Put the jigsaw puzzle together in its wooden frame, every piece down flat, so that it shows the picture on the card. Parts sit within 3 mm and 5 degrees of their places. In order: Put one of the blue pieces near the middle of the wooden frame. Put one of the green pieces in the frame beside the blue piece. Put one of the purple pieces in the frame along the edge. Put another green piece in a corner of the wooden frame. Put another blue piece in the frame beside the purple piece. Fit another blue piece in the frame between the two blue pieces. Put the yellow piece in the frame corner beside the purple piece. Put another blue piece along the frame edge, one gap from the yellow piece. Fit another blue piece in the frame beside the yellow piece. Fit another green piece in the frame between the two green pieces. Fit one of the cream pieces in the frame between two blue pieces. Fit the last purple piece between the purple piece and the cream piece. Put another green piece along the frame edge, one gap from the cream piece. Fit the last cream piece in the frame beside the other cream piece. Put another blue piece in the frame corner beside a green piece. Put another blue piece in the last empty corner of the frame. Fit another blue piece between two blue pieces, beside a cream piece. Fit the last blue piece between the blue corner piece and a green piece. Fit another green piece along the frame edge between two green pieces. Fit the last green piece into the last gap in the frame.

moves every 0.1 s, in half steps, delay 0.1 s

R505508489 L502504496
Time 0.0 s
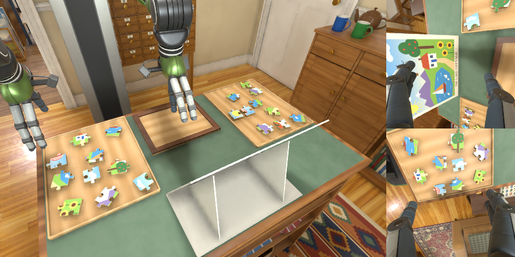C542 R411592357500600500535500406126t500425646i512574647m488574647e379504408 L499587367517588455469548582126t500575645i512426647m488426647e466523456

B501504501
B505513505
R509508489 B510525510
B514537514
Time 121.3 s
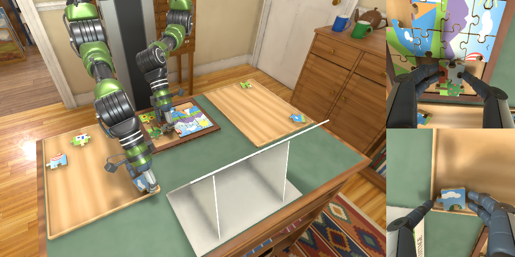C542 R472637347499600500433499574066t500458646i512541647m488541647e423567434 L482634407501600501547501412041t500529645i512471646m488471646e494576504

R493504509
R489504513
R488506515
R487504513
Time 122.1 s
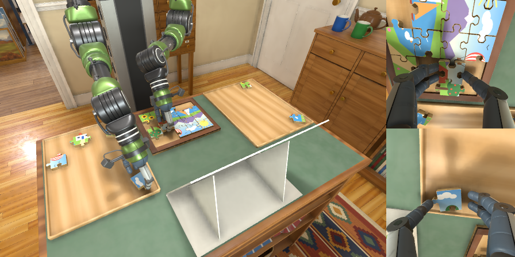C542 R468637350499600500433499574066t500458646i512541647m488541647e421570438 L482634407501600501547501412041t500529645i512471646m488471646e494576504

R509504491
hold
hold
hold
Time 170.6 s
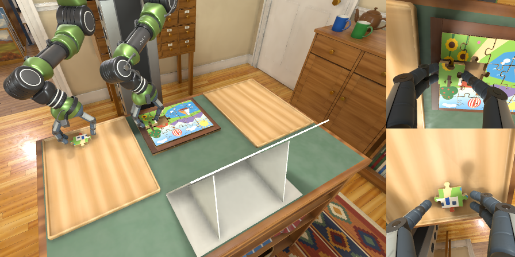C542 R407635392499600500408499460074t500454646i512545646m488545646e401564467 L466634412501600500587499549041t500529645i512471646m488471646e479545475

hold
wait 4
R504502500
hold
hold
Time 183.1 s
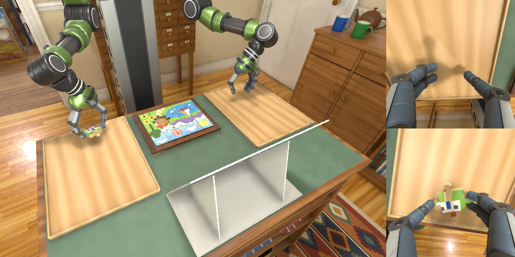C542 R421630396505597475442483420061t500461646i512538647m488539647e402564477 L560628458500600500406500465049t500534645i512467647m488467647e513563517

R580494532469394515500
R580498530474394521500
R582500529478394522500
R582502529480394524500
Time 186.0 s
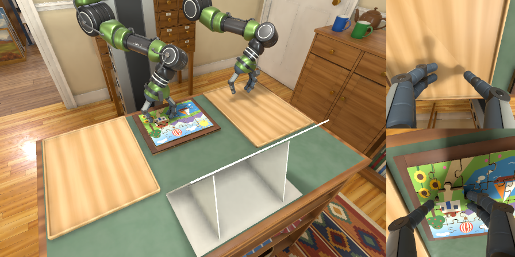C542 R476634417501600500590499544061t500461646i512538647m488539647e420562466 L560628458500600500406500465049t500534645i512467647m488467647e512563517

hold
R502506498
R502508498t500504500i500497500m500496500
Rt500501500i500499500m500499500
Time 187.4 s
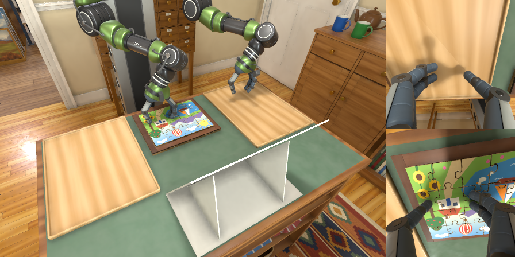C542 R477635417501600499590499545071t500456646i512543647m488544647e420562466 L560628458500600500406500465049t500534645i512467647m488467647e512563517

R480484486500504500500
R459482472502510502500
R430482451502516502500
R405482436502520502500
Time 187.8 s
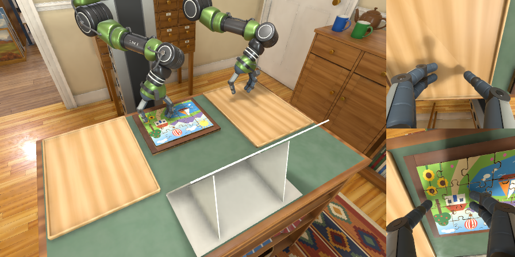C542 R472631414501600500591500541071t500456646i512543647m488544647e418563466 L560628458500600500406500465049t500534645i512467647m488467647e512563517

R390484427500524500500
R385484424500526502500
R383488424500526502500
R385492424500524502500
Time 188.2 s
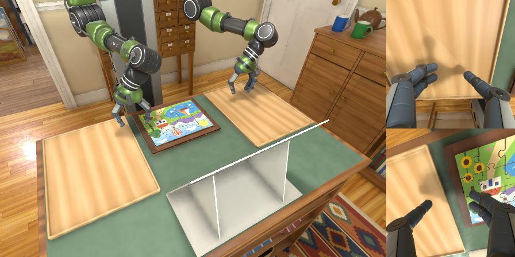C542 R450627400501600500597499526071t500456646i512543647m488544647e411563466 L560628458500600500406500465049t500534645i512467647m488467647e513563517

R392498429498524502500
R403500436498522504500
R424506450498516504500
R446508464500512502500
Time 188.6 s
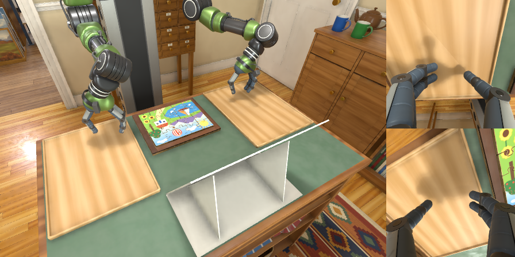C542 R433626390500600500599500513071t500456646i512543647m488544647e409563465 L560628458500600500406500465049t500534645i512467647m488467647e513563517

R471508477
hold
hold
hold
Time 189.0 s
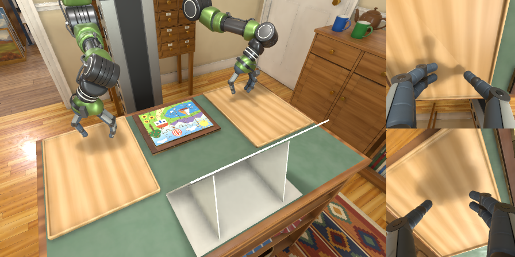C542 R428627386500600501600500510071t500456646i512543647m488544647e409563463 L560628458500600500406500465049t500534645i512467647m488467647e512563517

hold
hold
R500504498
hold
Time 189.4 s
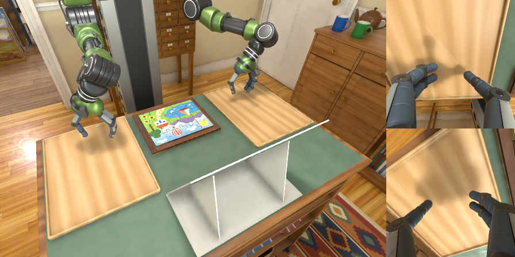C542 R428627386500600500600500510071t500456646i512543647m488544647e409563463 L560628458500600500406500465049t500534645i512467647m488467647e512563517

hold
hold
hold
hold
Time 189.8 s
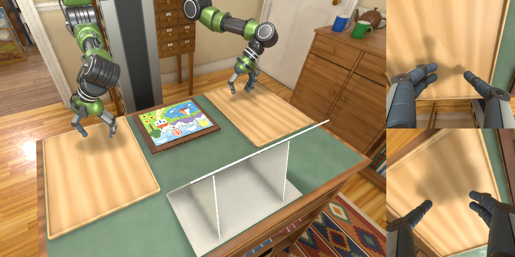C542 R428627387500600500600500510071t500456646i512543647m488544647e409563463 L560628458500600500406500465049t500534645i512467647m488467647e512563517

done
